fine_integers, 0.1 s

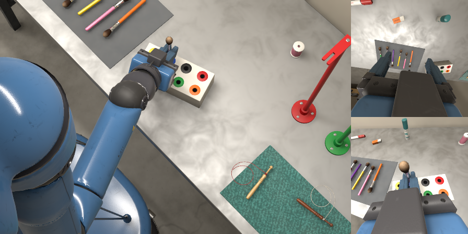R 460 -53 103, 77 28 -57, 34 -94 0, 8. L 617 166 250, 0 0 -100, 0 -100 0, 94. Camera 84 -489 1357, 21 23 -95, 73 -68 -1
45970,-5334,10326,-26104,-4614,-13604,800,61675,16595,24982,-31416,-13,16,9400

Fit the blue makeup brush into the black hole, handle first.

45934,-5417,13297,-26113,-4619,-13592,0,61637,16594,25006,-31415,-12,5,9400
